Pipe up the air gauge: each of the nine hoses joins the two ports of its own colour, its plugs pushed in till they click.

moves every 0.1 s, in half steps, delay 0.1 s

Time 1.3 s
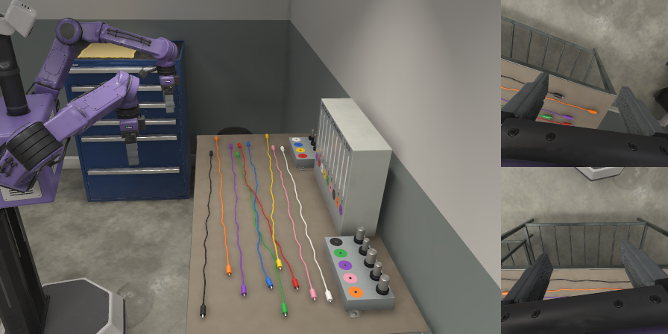C529 R414653540500600500474500597094e384605462 L425654641500600500475500597094e342586647

hold
R500494500 L500494500
R500480500e500482500 L500480500e500482500
R500462500e500464500 L500462500e500464500
R500448500e500448500 L500448500e500448500
R498448499e500446500 L498448499e500446500
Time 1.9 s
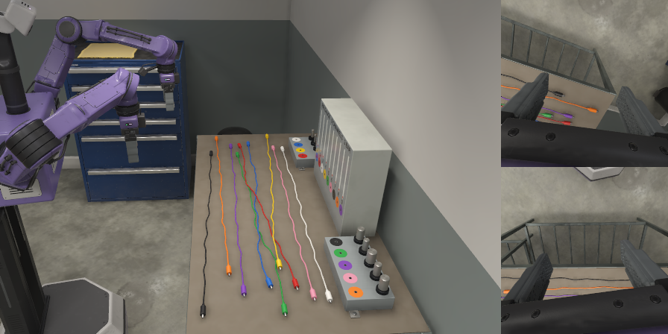C529 R415650540500600500474500597094e384603462 L425651642500600500475500597094e342583647

R500456500e501452498 L498456499e500452500
R500474500e501470498 L500474500e500468500
hold
hold
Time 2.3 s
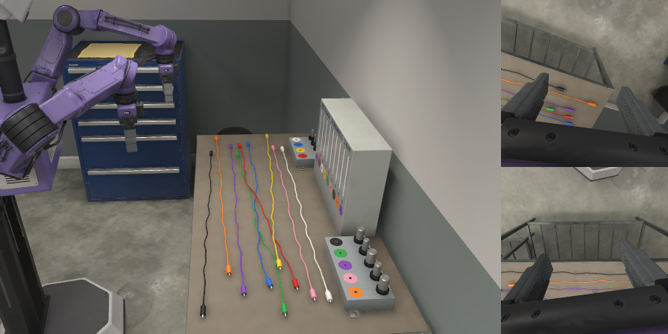C529 R414642540500600500474500597094e384594462 L424642641500600500475500597094e342575647

hold
hold
hold
B500500498
B500500492
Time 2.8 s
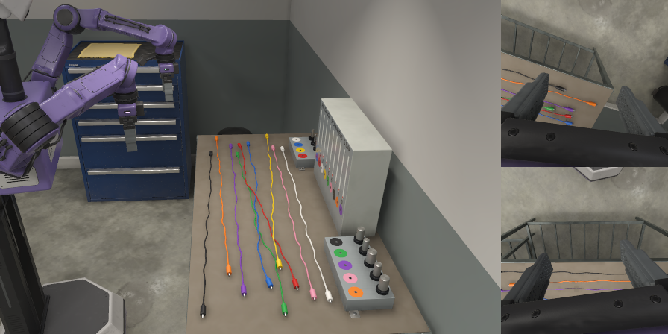C529 R414642540500600500474500597094e384594462 L425642641500600500475500597094e342575647

B500500481
B500500469
R500500497 L501498496 B500500458
B500500448
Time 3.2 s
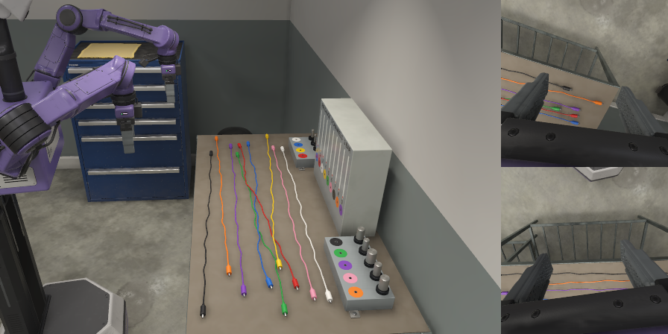C529 R413642535500600500479500598094e379594459 L428642637500600500479500598094e346575646

L501500496 B500500439
R498500499 B500500431
L500500497 B500500425
B500500420
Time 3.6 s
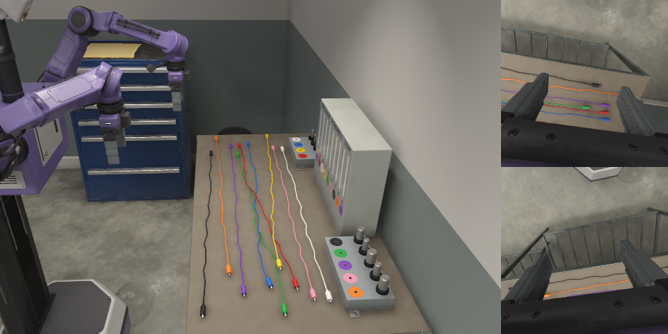C529 R408642518500600500495500600094e362594449 L439642615500600500495500600094e360575639

R500498497 B500500417
B500500416
R498498499 B500500416
B500500418
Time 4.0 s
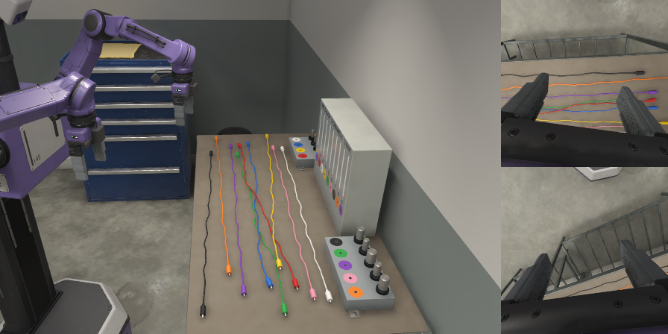C529 R396642497500600500518500598094e334594440 L449642584500600500519500598094e377575625

B500500421
B500500426
B500500432
B500500441
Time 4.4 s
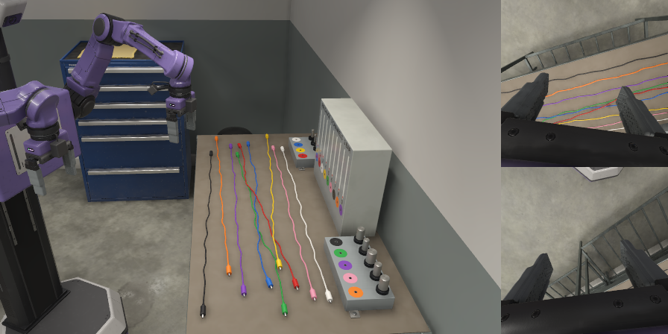C529 R379642479500600500540500592094e307594437 L451642552500600500540500592094e389575608

B500500450
R500500503 L500500503 B500500460
B500500471
R503500502 L502500504 B500500483
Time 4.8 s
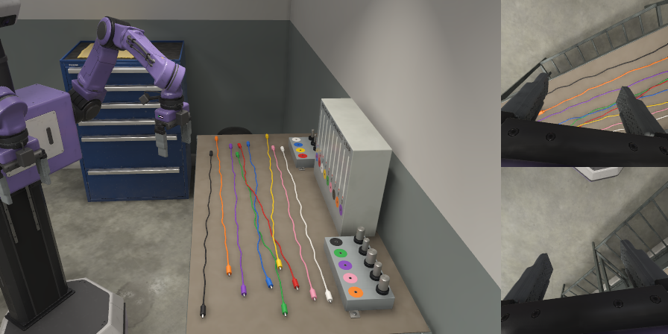C529 R366642470500600500553500585094e288594439 L448642531500600500553500585094e396575596

B501500495
L502500504 B507500507
B516500521
R504502501 L504502501 B527501535
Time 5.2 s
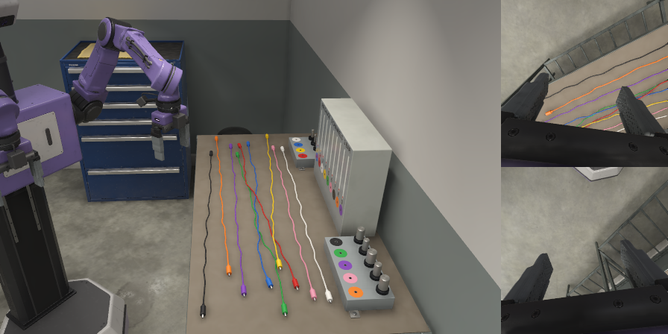C529 R365642468500600500555500583094e286594439 L447642528500600500555500583094e397575593

L508504499 B537502548
R510502500 L509504502 B545502559
B552503566
B558504574
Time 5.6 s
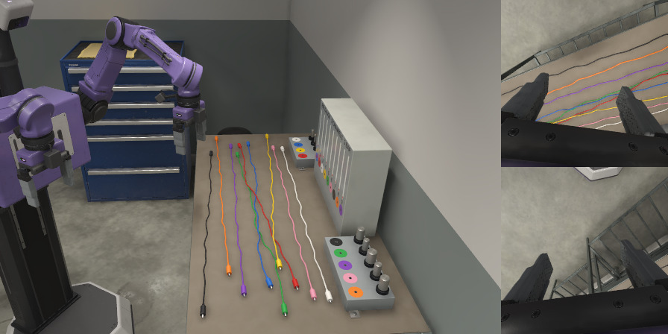C529 R388642469500600500545500589094e314594430 L462642538500600500545500589094e404574597

B562505579
L503502502 B564505581
B563505579
R500500503 B562505577
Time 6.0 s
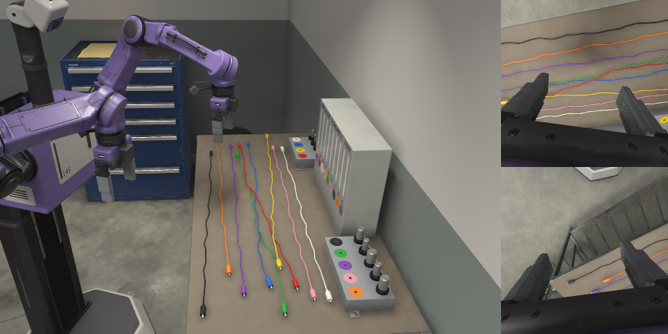C529 R428642476500600500524500597094e364594423 L485642561500600500524500597094e415574606

B558504573
B553504566
B545503557
B537502546
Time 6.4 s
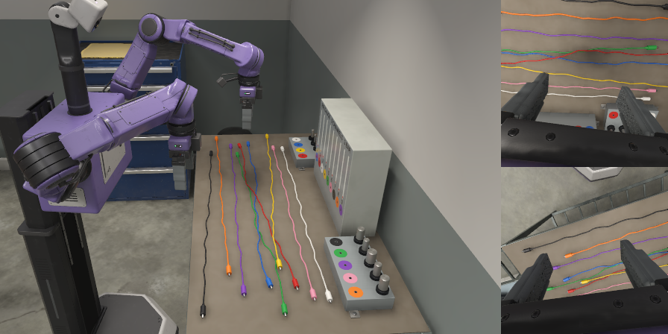C529 R465642492500600500503500600094e413594426 L503643587500600500503500600094e424574616

B527501533
L495496496 B517501521
R494498495 B507501510
L495496494
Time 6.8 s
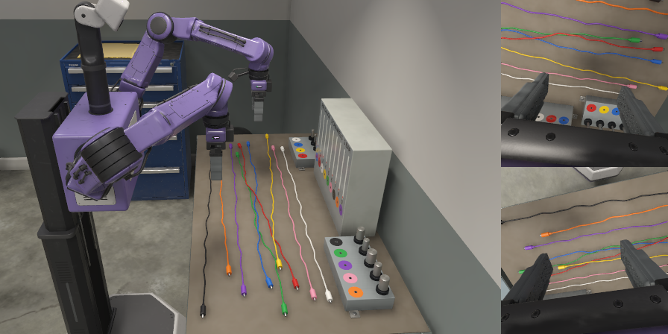C529 R481642503499600500492500600094e437594432 L510643601500600500492500600094e428575621

hold
hold
hold
L503502502
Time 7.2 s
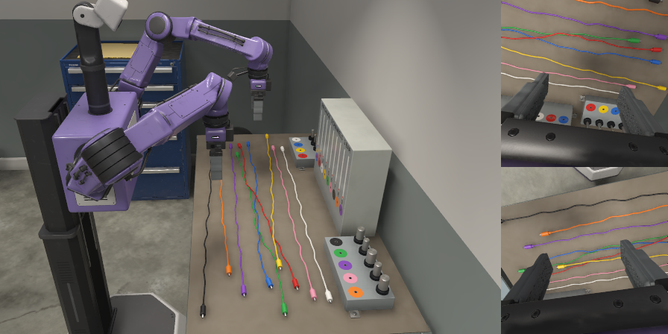C529 R481642502500600500492500600094e437594431 L509642600500600500492500600094e429574621

R500500500
hold
hold
hold
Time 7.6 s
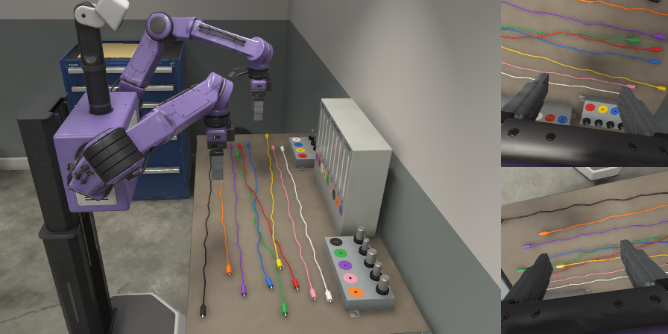C529 R481642503500600500492500600094e437594432 L509642601500600500492500600094e429575621

hold
R515512486496492502486 L503516512502508504486 B500500500
R530524473492482507471 L505532524507518508471
R551538458487472510500 L511546533510528513500
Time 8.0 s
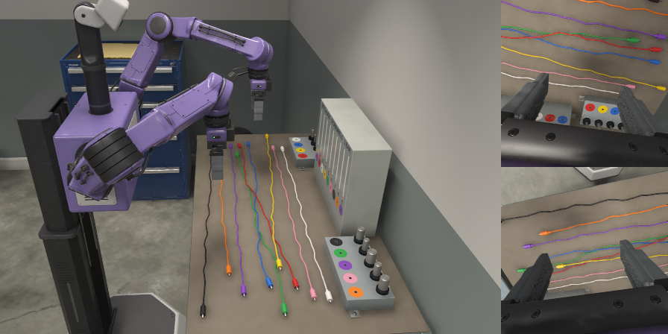C529 R482642502500600500491500600080e438594432 L509643601500600500493500600094e429575621

R566546452485466514486 L517550535514534515485
R574550448482462514500 L520550537515538516500
R575548446482460514485e549526521 L523546537515540516486
R577548447482460514500e552530524 L524544538515540516500
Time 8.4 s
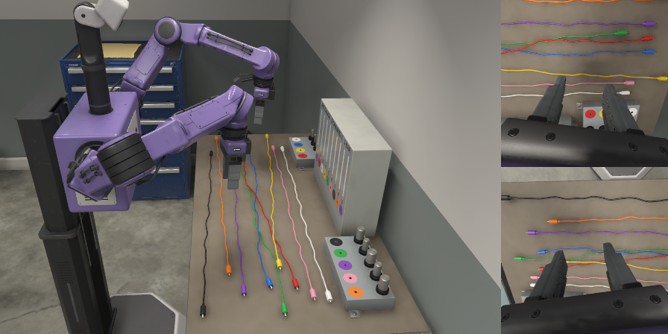C529 R492650494493599491471507596051e444597434 L511651608492599508512493599051e436579622

R578548448482460514486e553532527 L527544537515540516485
R583548449482460514500e552530531 L530546537517540518500
R585546449480460513500e551532535 L533546537517540518500
R584546450480460513500e550536537 L534546538515540516500
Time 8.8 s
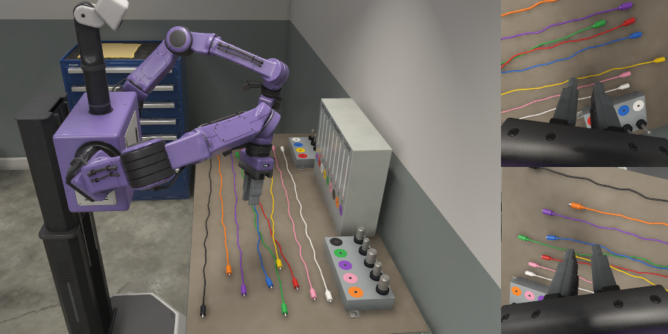C529 R506658485488597478448513585022e453602438 L516659614485597520538486592022e445586620

R584546450482460511500e550542537 L534544538515540516500
R583546452483460512500e547544537 L534542538515540516500
R583544455483460512500e546548539 L535542536515540516500
R581544455482460514500e542550541 L538542536515540516500
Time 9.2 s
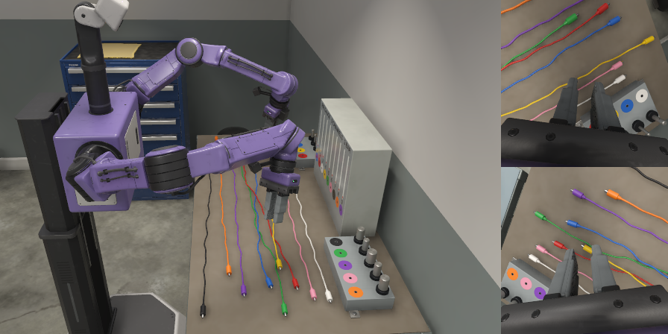C529 R521666476486592464428516568022e462609445 L522667621481592534561484578022e453595618

R578544456480460513500e539552541 L535544536515540516500
R574544458480460513500e535554541 L535542536515540516500
R571542461482458511500e530554537 L534540535515540516500
R566542462483458512500e527556535 L532540534515540516500
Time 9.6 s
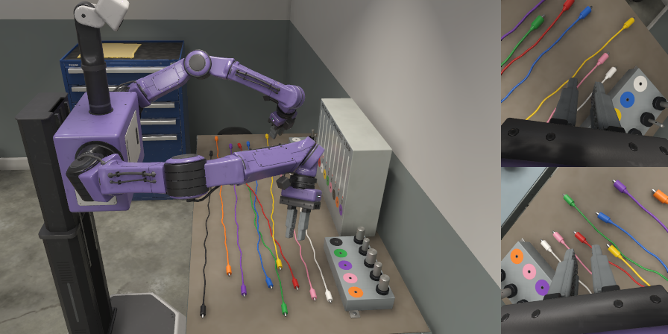C529 R535675468488586451413514547022e469618453 L529675627481587546579485559022e459605616

R563540462483458512500 L529540531515540516500
R556542462480460513500 L526540532516540515500
R551540465482460511500 L525538531516540515500
R543540469482460511500 L522540531515540516500
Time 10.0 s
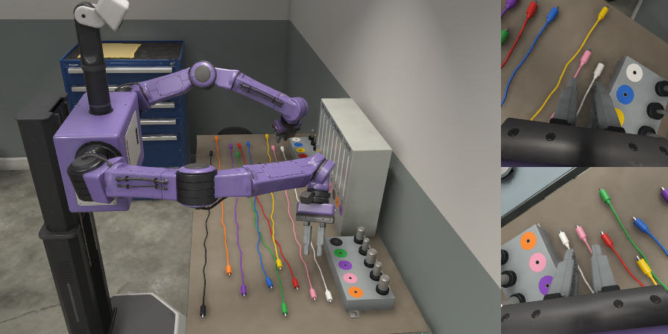C529 R546682461494580440403509522022e473628459 L534682633486580558593490537022e463613614

R536536472483460512500 L519538529515540516500
R526536475484464511500 L513536527514534515500
R518532479488470509500 L509532522512528511500
R510520487492482504500 L503522512507518508500
